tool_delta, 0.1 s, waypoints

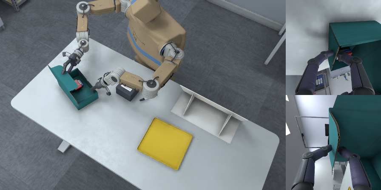R -406 1388 989, -42 7 -90, 4 100 6, 0, tips 0 -10 143, 0 4 143. L -238 1537 989, -55 81 21, -66 -26 -71, 0, tips 0 8 145, 0 -5 145. Base. Camera 1602, 5 85 52, 100 -5 0

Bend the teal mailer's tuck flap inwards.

R497496492499500500500t500518491i500483490 L501500500500500500500t500477487i500531479 B500499499
